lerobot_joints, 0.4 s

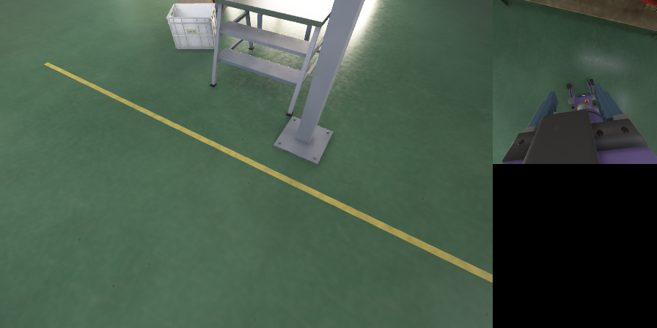R joints -2 6 2 17 -3 28 1, 538 0 1165, 17 0 -99, 0 -100 0, 72. Torso joints 6. Base. Camera -488 2386 1442, -10 52 -85, 99 15 -3
{"j1.pos": -2.0, "j2.pos": 5.7, "j3.pos": 1.6, "j4.pos": 17.1, "j5.pos": -3.3, "j6.pos": 28.1, "j7.pos": 0.9, "grip.pos": 77, "t1.pos": 6.3, "forward.pos": 0.0, "left.pos": 0.0, "turn_left.pos": 0.0}

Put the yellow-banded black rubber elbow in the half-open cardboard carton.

{"j1.pos": -2.2, "j2.pos": 5.7, "j3.pos": 1.4, "j4.pos": 17.1, "j5.pos": -3.1, "j6.pos": 28.1, "j7.pos": 1.2, "grip.pos": 77, "t1.pos": 6.3, "forward.pos": 5.4, "left.pos": 10.9, "turn_left.pos": 0.3}
